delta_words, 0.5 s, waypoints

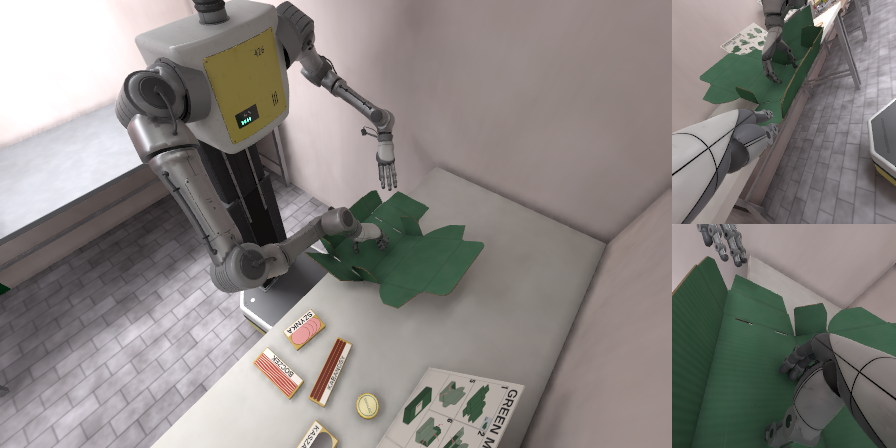R 74 905 641, 1 100 1, 95 -1 31, 69, tips 12 7 133, 25 93 136, 6 92 135, -11 94 131. L 158 898 1004, 1 100 -9, -7 9 99, 38, tips 30 -105 101, 29 -152 108, 5 -166 110, -19 -157 105. Base. Camera 1723, -4 77 64, 100 5 0

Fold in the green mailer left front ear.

R left 4 down 14 near 1 tipleft 1 close 1t500502500i500500500m500502500r500500500 L left 109 down 28 away 3 ccw 11 open 1t500500500i500497495m500500500 B500500500
